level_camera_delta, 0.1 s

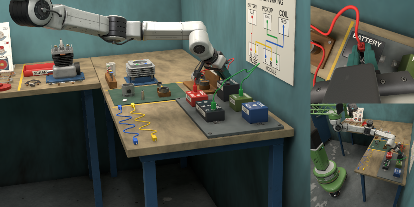R 264 521 2013, 51 73 45, 66 -1 -75, 14. Base. Camera 631, -2 30 96, 100 5 0

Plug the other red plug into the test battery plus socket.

R500505500499500501486 B500500500
